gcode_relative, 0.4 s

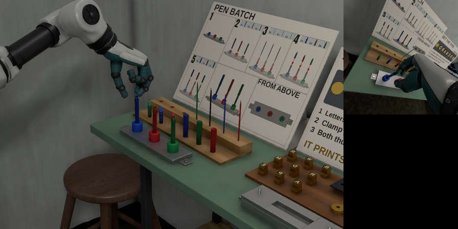R 472 -342 123, 4 -3 -100, 85 -52 5, 19, tips 16 30 125, 23 64 125, 6 64 125, -10 40 64, -21 39 58. Base. Camera -444 -1088 579, 75 52 -40, 57 -82 0

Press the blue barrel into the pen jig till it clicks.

G91 G1 X-3.6 Y-0.6 Z-14.3 A0.0 B0.0 C0.0 S18.9
M100 (thumb) -1.0 0.1 0.0
M100 (ring) 0.1 0.0 1.1
M100 (little) -0.4 0.1 1.0
